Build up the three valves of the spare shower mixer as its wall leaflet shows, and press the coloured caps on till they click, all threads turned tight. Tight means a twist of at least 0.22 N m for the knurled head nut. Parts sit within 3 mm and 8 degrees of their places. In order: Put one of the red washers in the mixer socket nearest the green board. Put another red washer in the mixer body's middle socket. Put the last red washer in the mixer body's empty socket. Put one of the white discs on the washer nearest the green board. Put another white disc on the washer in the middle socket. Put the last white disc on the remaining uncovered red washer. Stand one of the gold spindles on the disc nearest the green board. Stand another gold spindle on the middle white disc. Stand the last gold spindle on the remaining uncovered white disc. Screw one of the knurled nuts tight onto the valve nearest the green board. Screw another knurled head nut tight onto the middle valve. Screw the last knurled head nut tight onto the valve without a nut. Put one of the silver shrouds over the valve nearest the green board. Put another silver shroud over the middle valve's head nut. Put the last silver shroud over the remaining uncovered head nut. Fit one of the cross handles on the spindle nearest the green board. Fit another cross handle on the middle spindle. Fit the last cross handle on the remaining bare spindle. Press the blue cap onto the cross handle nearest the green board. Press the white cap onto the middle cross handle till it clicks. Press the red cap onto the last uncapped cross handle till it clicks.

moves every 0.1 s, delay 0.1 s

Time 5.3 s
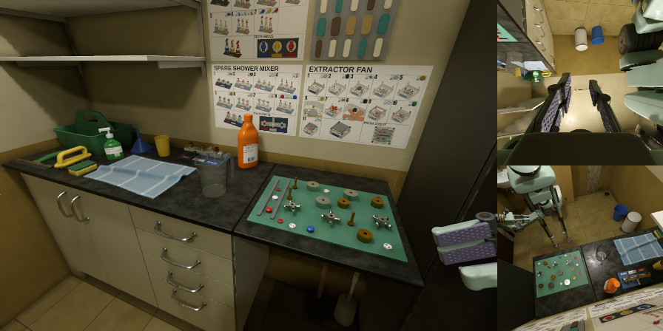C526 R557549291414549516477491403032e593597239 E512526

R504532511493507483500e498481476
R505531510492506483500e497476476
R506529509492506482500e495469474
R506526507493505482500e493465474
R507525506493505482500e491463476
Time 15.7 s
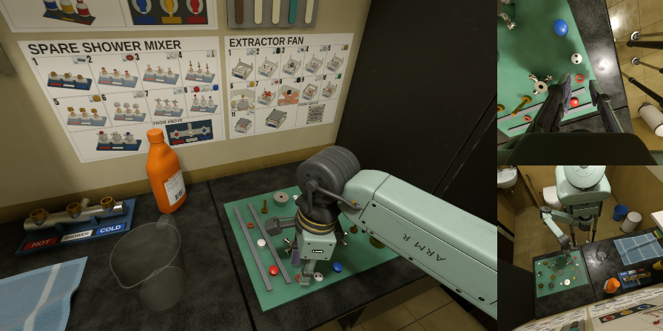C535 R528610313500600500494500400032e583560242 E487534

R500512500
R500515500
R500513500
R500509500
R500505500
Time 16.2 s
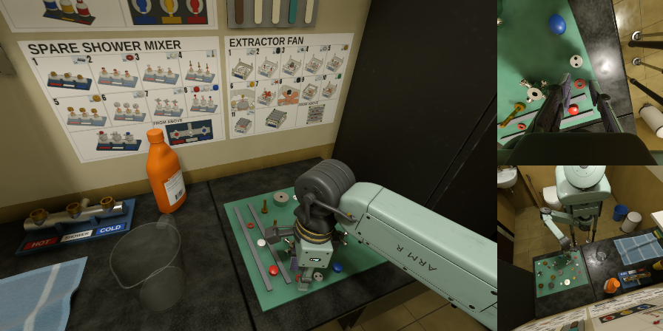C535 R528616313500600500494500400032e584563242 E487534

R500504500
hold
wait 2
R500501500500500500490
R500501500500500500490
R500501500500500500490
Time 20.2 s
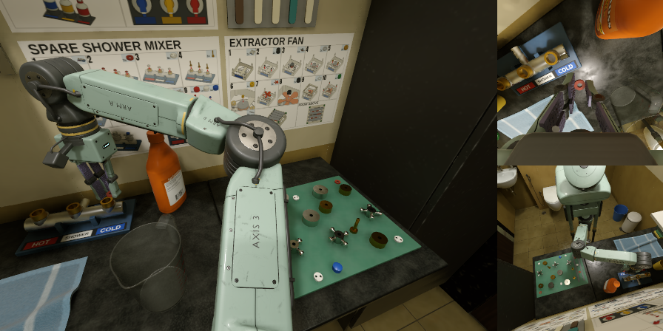C535 R414586347501600499599499488018e501548327 E487534

R471517500501489501500
R484512501501495501500
R494507501
hold
hold
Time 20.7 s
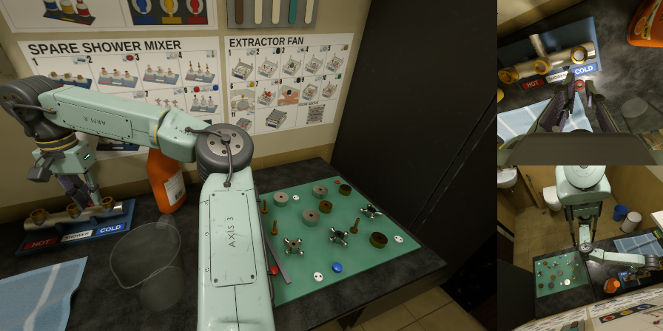C535 R402593347500600500600500501018e489552329 E487534

R500500500
hold
R500500500500499500500
hold
hold
R500501503
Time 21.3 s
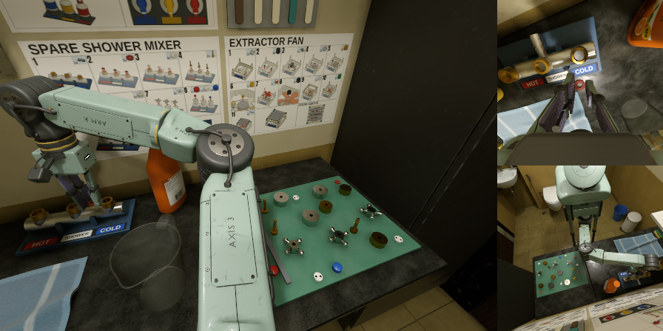C535 R402593347500600500600500502018e489552329 E487534

R500502508
R499505515
R499507519
R499509520
R499509518
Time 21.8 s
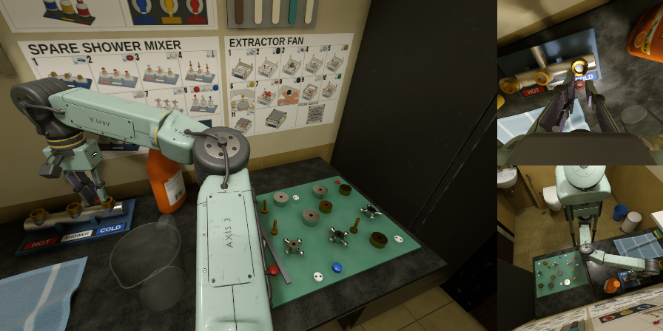C535 R402596354500600500600500502018e487554330 E487534

R500508512
R500507506
R500504502
hold
R500500500
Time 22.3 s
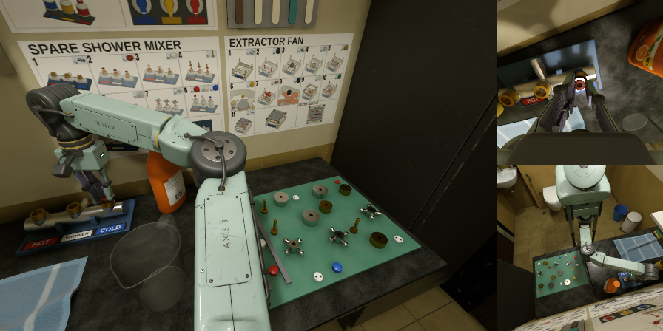C535 R402599358500600500600500502018e486556330 E487534

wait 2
R500502499
R500503499
R500504500
R500503500
R500502500
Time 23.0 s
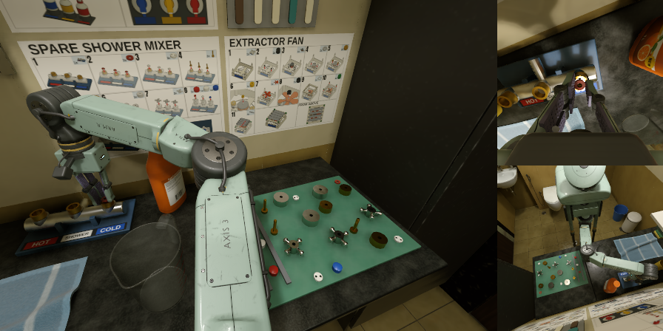C535 R402600358500600500600500502018e486557331 E487534

hold
hold
R500500500500500500509
hold
hold
hold
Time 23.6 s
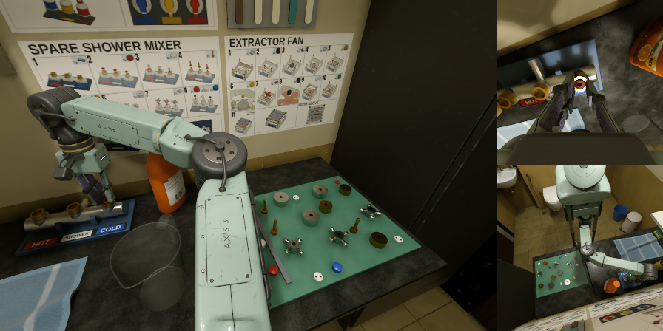C535 R402600358500600500600500502025e486557331 E487534

hold
hold
R501494499
R503486499
R512476497
R523470494500501500504
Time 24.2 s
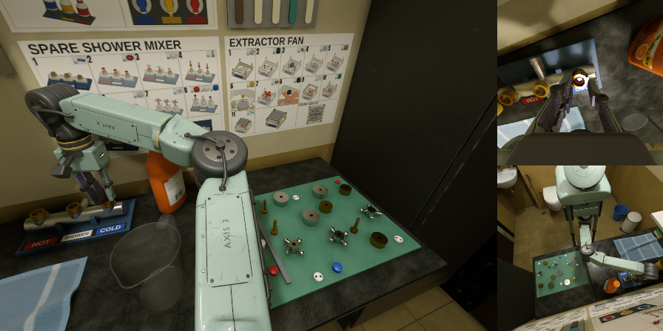C535 R403596357500600500600500502027e488554330 E487534

R535471490500503500500
R545475488500505499500e543483492
R550481487499506499500
R552485486499506500500
R554489487499506500500
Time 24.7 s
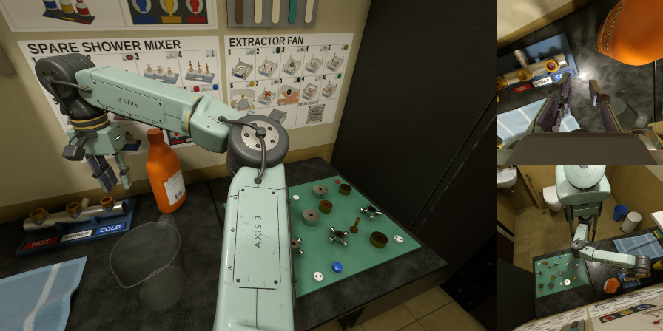C535 R424582352500600501600500495031e511546326 E487534

R554491489499506499500
R556492492499506499500
R556494494499506500500
R557496497499506500500
R555497500499506499500
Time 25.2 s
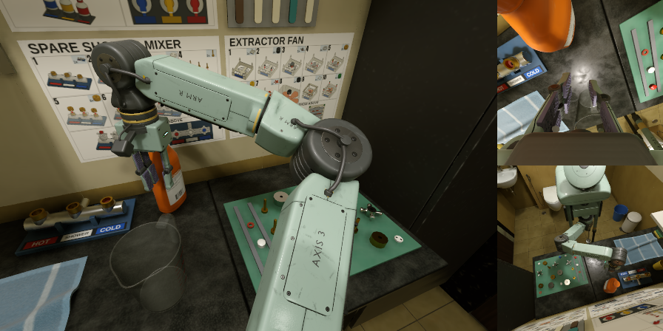C535 R451578347499600501599501485031e532546319 E487534

R555499504499506499500
R556501507499506499500e536507477
R556504510499507499500e533505475
R553505513499508500500e529496470
R553507517500508500500e524496472
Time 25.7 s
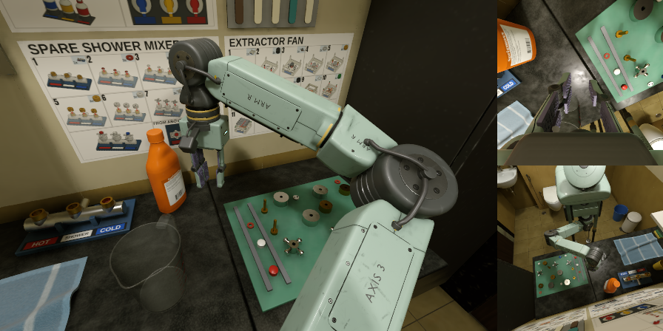C535 R483579351500600500596500472031e556549303 E487534

R551507519500507499500
R550510522500507499500
R549512525500508499500
R548513527500508499500e509501489
R545513527500507500500e505494490
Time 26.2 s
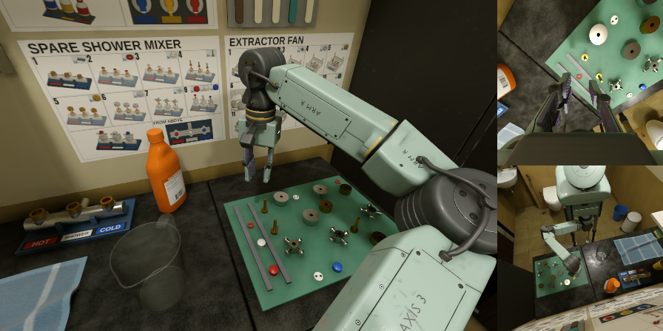C535 R508583361500600499592500460031e563553296 E487534

R545514528501507500500e503499495
R545514529501508499500
R546515529501508499500
R544514528501507499500
R545515527501507499500
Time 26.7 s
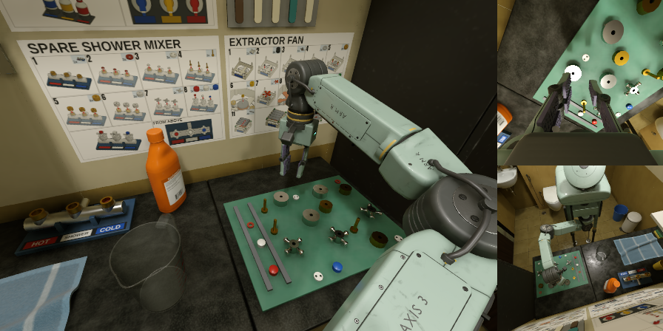C535 R535591377500600499584500446031e564555296 E487534

R545516527501508499500
R545516527501508499500
R547516527501508499500
R547518525501508500500
R545519522501507499500
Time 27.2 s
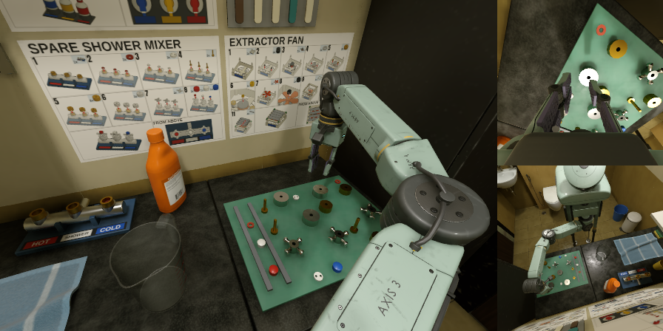C535 R560600392499600499576500435031e559560305 E487534

R540518518501506499500
R533517515501505499500
R522515510
R511513506
R503508503
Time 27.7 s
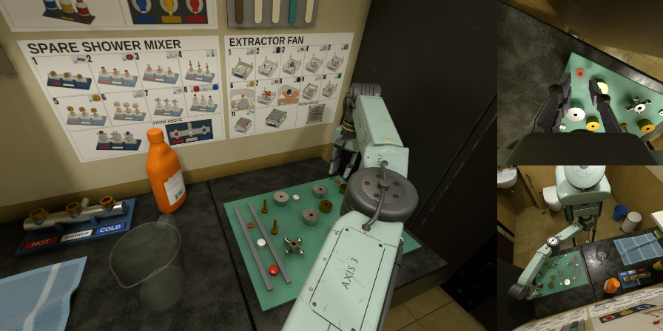C535 R578608399499600500570500428031e550565315 E487534

R501502502500500499500
R500499501
hold
hold
hold
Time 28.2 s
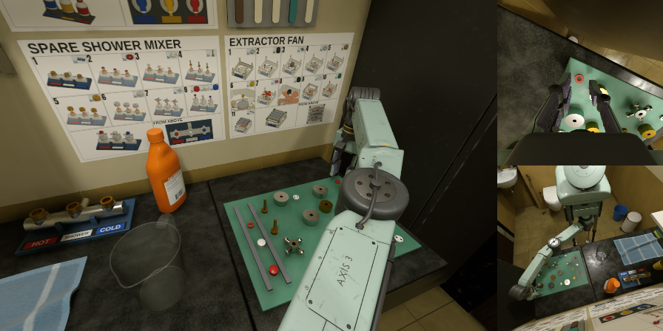C535 R578610399500600500570500428031e549566315 E487534

hold
R500503500
R500507500
R500512501
R500516501
R500514500
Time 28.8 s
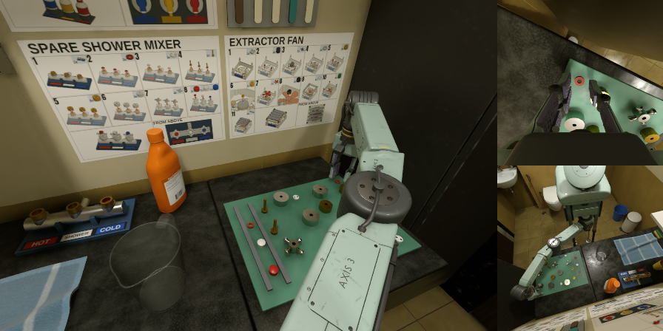C535 R578613400500600500570500429031e550567315 E487534

R500510500
hold
R500502500
R500502500500500500484
hold
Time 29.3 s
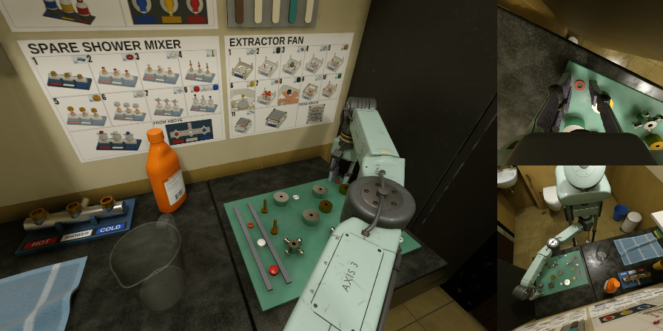C535 R578617400500600500570500428031e552569314 E487534

hold
hold
hold
hold
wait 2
R499495499
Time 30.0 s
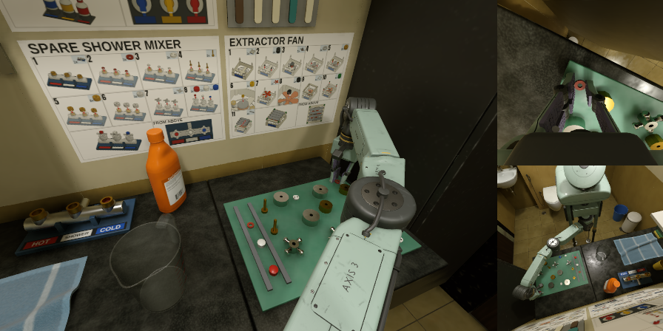C535 R578617400500600500570500429018e552569314 E487534

R495488497
R484479492
R473475486
R462476480500496501500
R456479477500493501500
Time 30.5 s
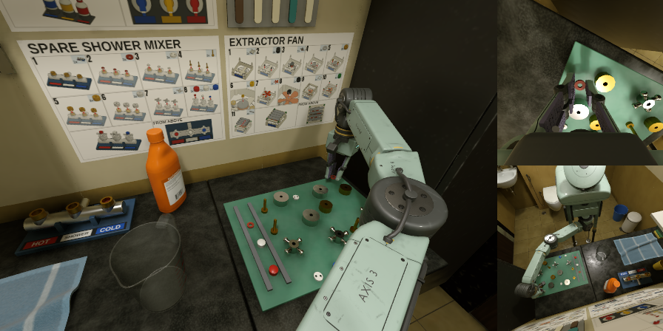C535 R567607394501600501571500430018e560563305 E487534

R452483476499491501500
R451485476499489501500
R450487475499487501500
R450488475499487501500
R449489475499488501500
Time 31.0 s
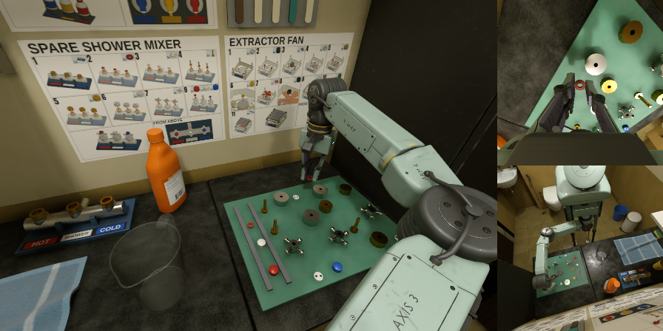C535 R544600382501600501583499444018e565559297 E487534

R450491475499488501500
R449491476499488501500
R448491476499488501500
R449491478499488501500
R448491479499487501500
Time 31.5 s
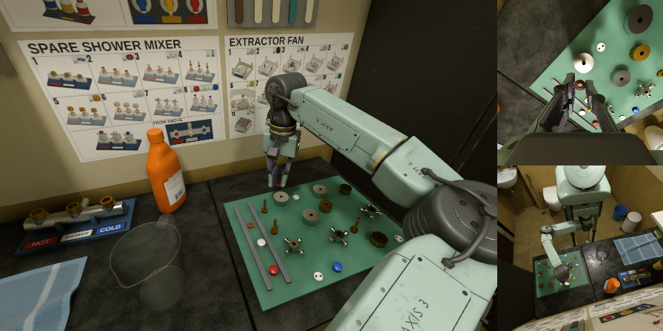C535 R514594368501600501594499466018e565555296 E487534

R448491480499488501500
R447491480500488501500
R448491482500489501500
R448491483499490501500
R446491484499491500500e474487520
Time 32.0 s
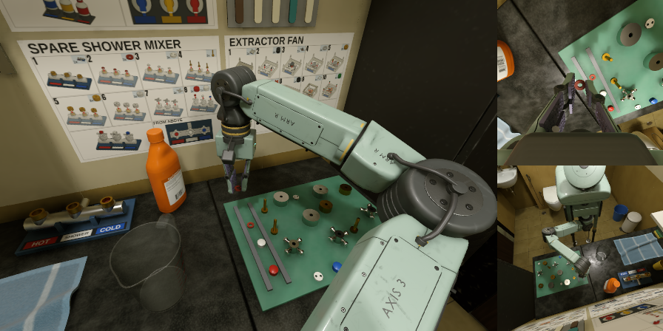C535 R486589357500600500599500486018e556551304 E487534

R446491485500492500500e471486519
R445491487500492501500e467488521
R446491489500492501500
R445491491500492501500
R445492492500492501500
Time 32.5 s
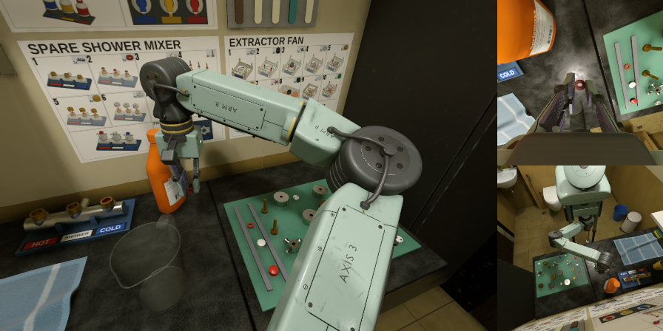C535 R460585351501600500600499500018e542546313 E487534

R445493494500491501500
R444494495500491500500
R444496496500492500500
R445498497501493501500
R445501499501495501500
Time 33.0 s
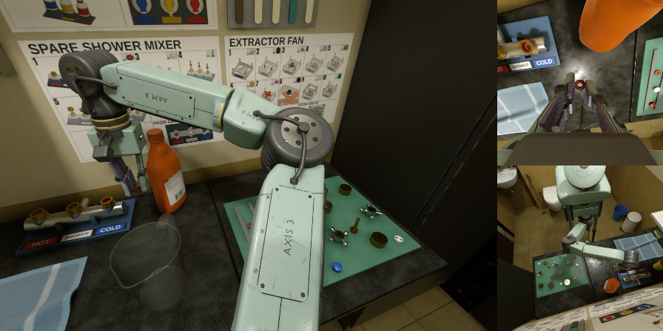C535 R430582348501600499599499515018e517543323 E487534

R445505501500497501500
R446510503500498500500
R447514505
R448518508501499501500
R451521509
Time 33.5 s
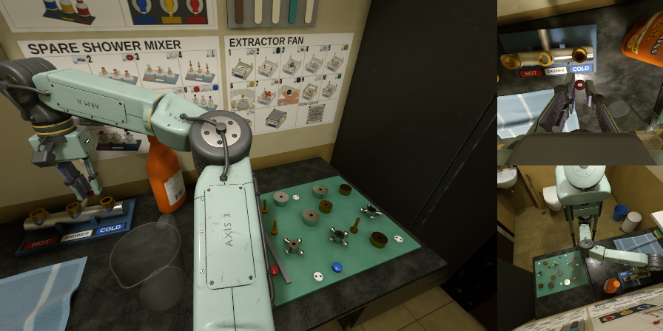C535 R398587349501600499598499520018e483547326 E487534

R458521509
R468519508
R480516506
R490513504
R496508502
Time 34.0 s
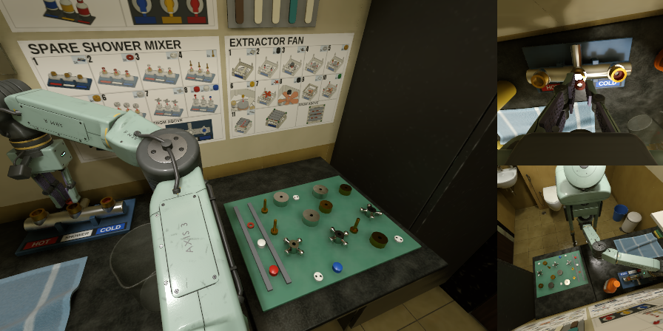C535 R383597352500600500598500520018e467553325 E487534

hold
hold
hold
hold
hold
hold
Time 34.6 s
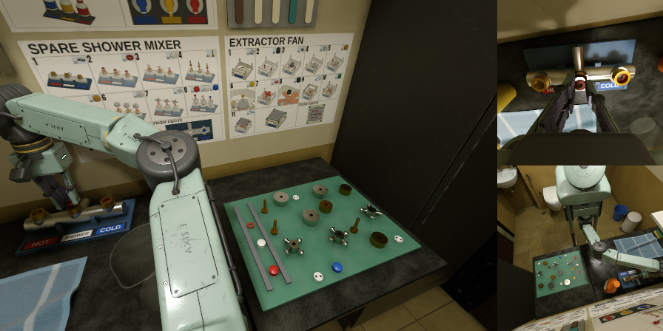C535 R383597352500600500598500520018e467553325 E487534

R500503500
R500505500
R500506501
R500506501
R500504500
hold
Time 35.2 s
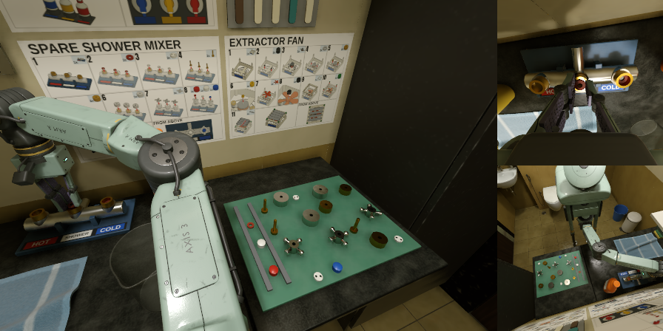C535 R383600352500600500598500520018e468554326 E487534

hold
R500500500500500500509
hold
hold
hold
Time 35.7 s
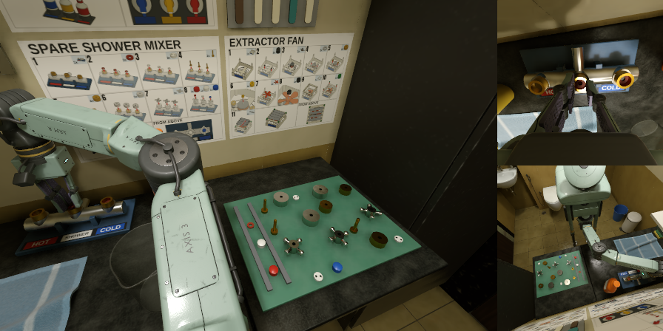C535 R382600352500600500598500520026e468555326 E487534

hold
hold
R505497499
R512493498e513491501
R523487496500504500500
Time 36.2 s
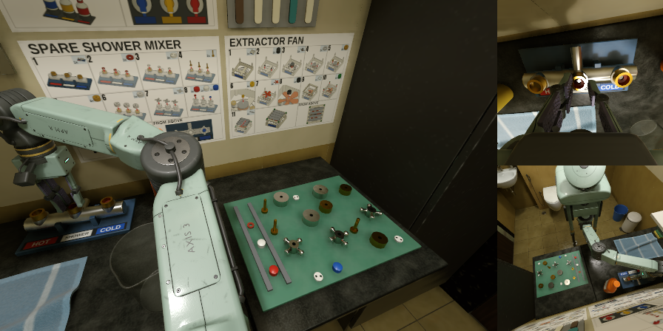C535 R385599352500600500598500520027e471553326 E487534

R533483493500509500533
R542479492500513500500
R546477492499515500500
R548477492499516500500
R549478492499517499500e545494498
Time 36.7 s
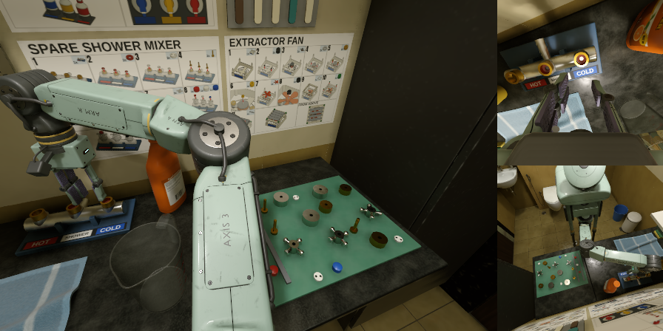C535 R407588348499600501600501497049e493544326 E487534

R550480493499517499500e544498497
R550481494499517499500
R551481494499517499500
R550482495499517500500
R552485496499518500500
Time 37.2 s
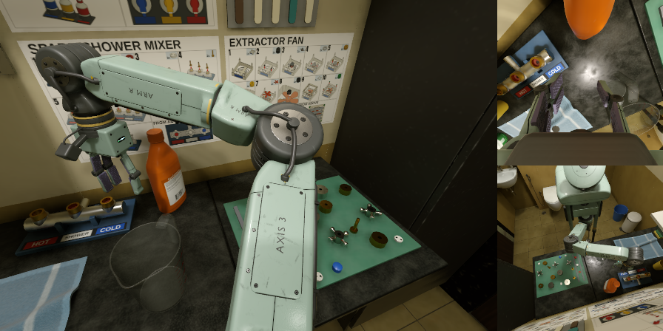C535 R433578345499600501594501467060e518540321 E487534

R553489497499518499500
R554497499499518499500
R553505502499517500500
R552513505500518500500
R549519506501518501500
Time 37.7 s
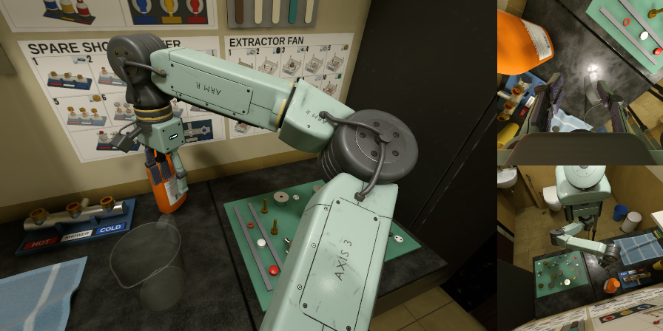C535 R461578345499600501578501438060e542541310 E487534

R547524507502518502500e540511474
R546527508503518502500
R543529509503518502500
R541531510503517503500
R540533510504518502500
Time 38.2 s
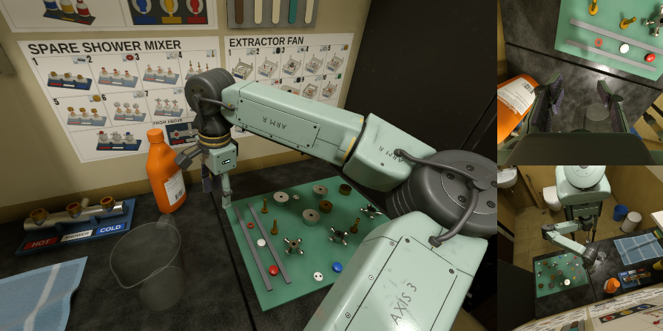C535 R483591349496600506556507418060e558547298 E487534

R538533510504517502500
R529531508503513501500
R521529506502509500500
R511522503501505500500
R504515501
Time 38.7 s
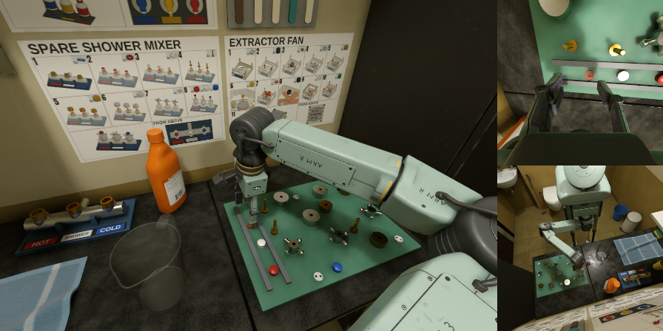C535 R499608353495599512534513407060e571557288 E487534

R501509500
hold
hold
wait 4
R500503500
R501508500
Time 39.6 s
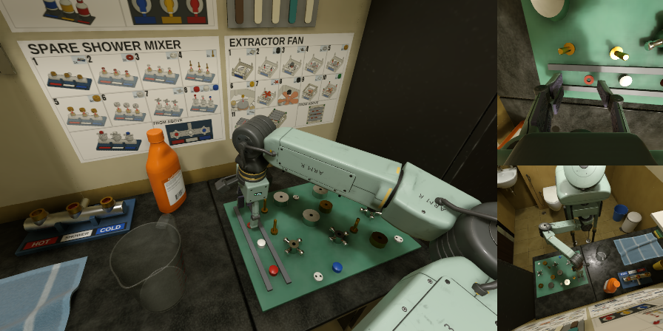C535 R500611354496599512534513407060e571558288 E487534

R501512499
R500513500
R499509502
R498504505
R497501507
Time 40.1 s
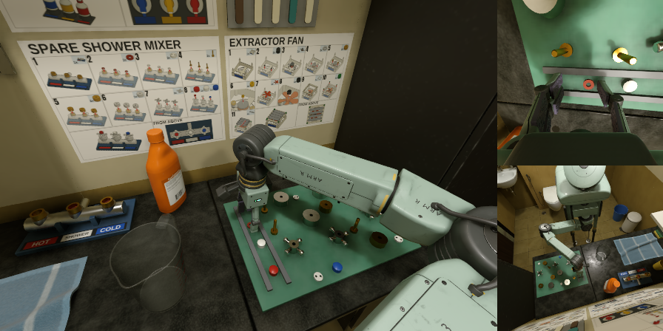C535 R500616354496599512534513407060e571560289 E487534

R496500509
R495499513
R495500517
R494500517
R494501516498500499500
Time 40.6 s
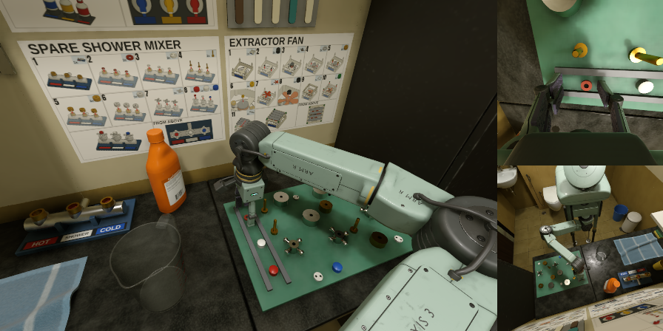C535 R497616361496599512534513407060e568561295 E487534

R494502515495500498500
R495502512493500497500
R496502510493500497500
R497502508494500498500
hold
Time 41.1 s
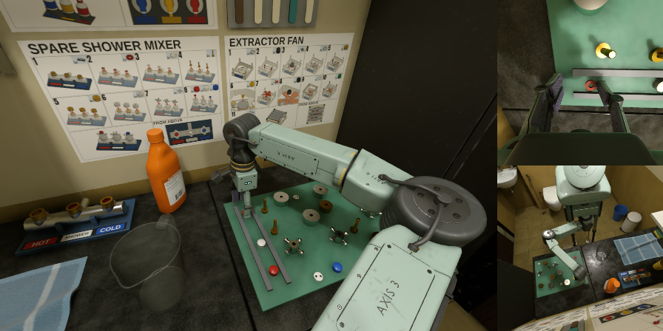C535 R494617368500600502534502406060e559560305 E487534

hold
hold
hold
hold
R500500500500500500460
R500500500500500500460
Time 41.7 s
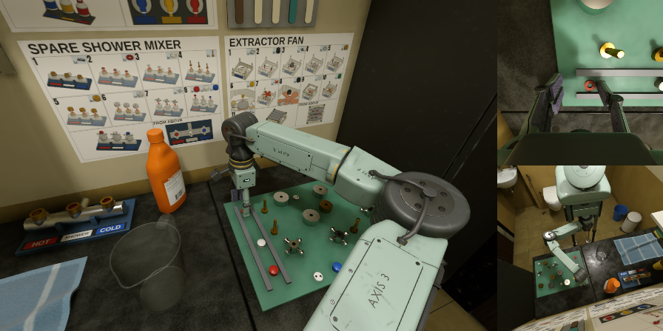C535 R494617368500600500534500406060e559560305 E487534

R500500500500500500460
R500500500500500500460
hold
hold
hold
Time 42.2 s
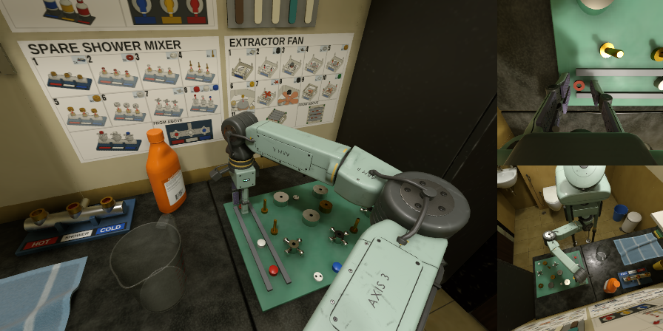C535 R494617368500600500534500406031e559560305 E487534

hold
hold
hold
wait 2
R500494500
R500486500
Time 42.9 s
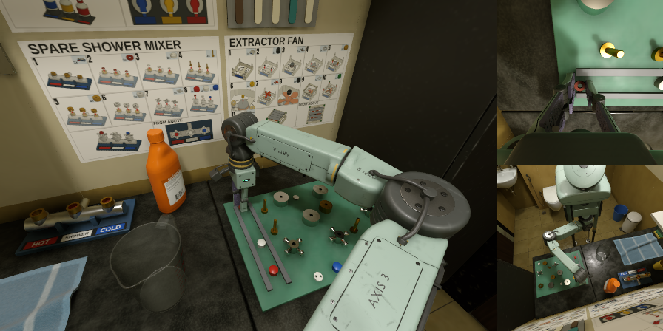C535 R494617368500600500534500406018e559560305 E487534

R496473499
R490463496500499500500
R479460491500497500500
R469461487500494500500
R460468484500492499500
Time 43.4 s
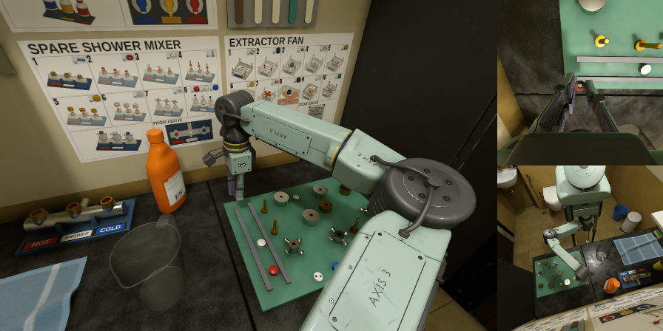C535 R488600365500600501537501407018e554551306 E487534

R455475482499491500500
R453483480499490500500
R451487480500490500500
R450491480500488500500
R448494480500485501500e468493516
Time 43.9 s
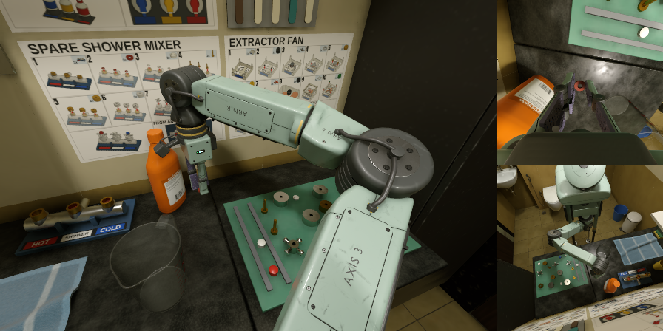C535 R463589355501600500553500415018e539544314 E487534

R449497480500484501500e467494515
R450499481500483501500
R448500481500482501500e461508521
R448501481500482500500e458515523
R449502482500483500500e455512519
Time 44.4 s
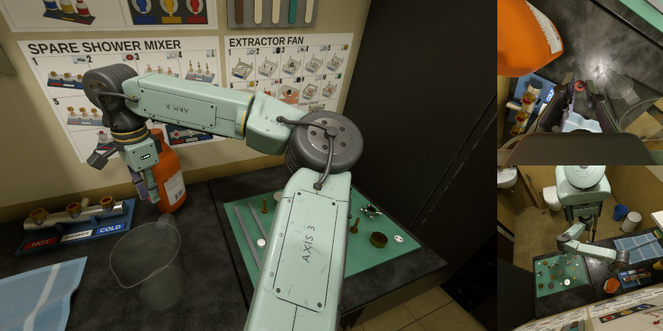C535 R438588345500600500575500433018e524544321 E487534

R448502484500483500500e453506513
R447503488500482501500e452504509
R446504492500482501500
R446505495500482501500
R446505499500482501500
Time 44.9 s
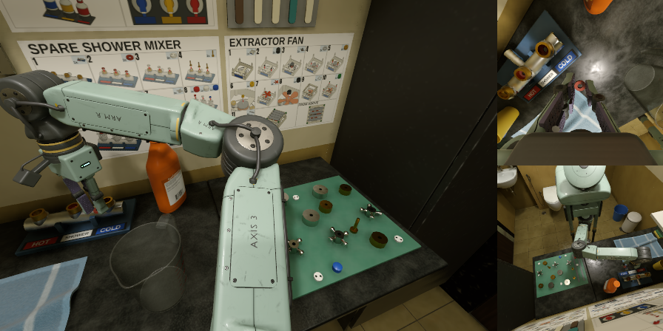C535 R407589337501600500593499464018e492549328 E487534

R445505504501482501500
R447506508501482501500
R447507512501481501500e445504486
R447507517501481501500
R454507518501484501500
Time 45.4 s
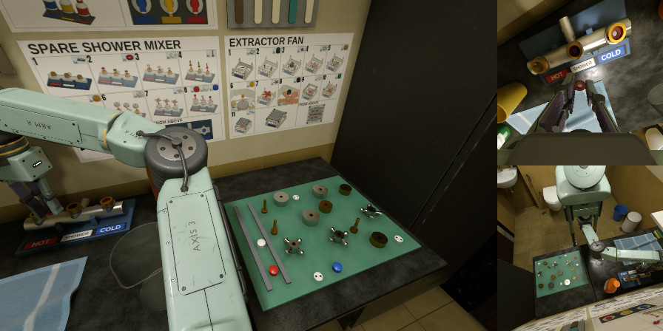C535 R381592339501600499600499495018e467552324 E487534

R462509516501488501500
R475511512501493501500
R488510507
R497506505
R499502502501500501500
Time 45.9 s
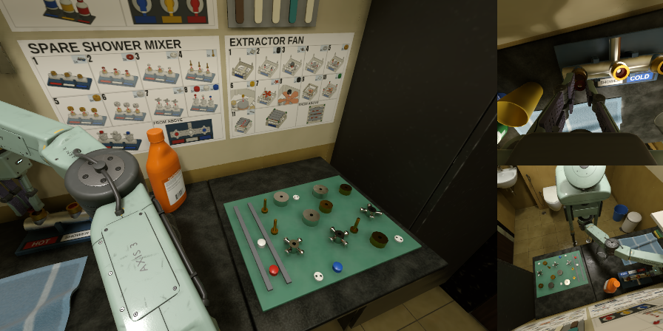C535 R364597346501600500599499513018e446557315 E487534

hold
hold
hold
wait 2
R500503501
R500505502
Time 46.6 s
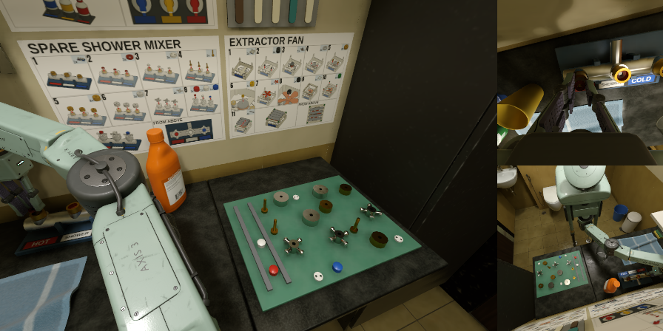C535 R363597346500600500599500513018e446557315 E487534

R500507502
R500506502
hold
hold
hold
